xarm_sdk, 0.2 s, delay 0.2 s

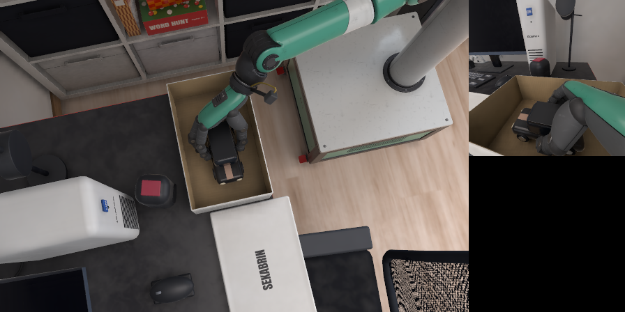R 598 245 782, 0 57 -82, 100 0 0, 64, tips 21 17 153, 30 101 155, 6 102 154. Camera 619 475 1840, -4 -19 -98, -98 21 0
arm.set_servo_cartesian([598.0, 245.0, 781.5, -180.0, -35.0, 89.9])
arm.set_gripper_position(456)
arm.move_thumb(21.4, 17.2, 153.4)
arm.move_index(29.5, 100.7, 154.7)
arm.move_middle(6.0, 102.2, 154.4)

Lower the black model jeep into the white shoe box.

arm.set_servo_cartesian([598.9, 245.5, 773.1, -180.4, -34.9, 90.0])
arm.set_gripper_position(350)
arm.move_thumb(23.5, 38.6, 150.4)
arm.move_index(29.7, 86.3, 153.4)
arm.move_middle(6.4, 93.6, 153.1)
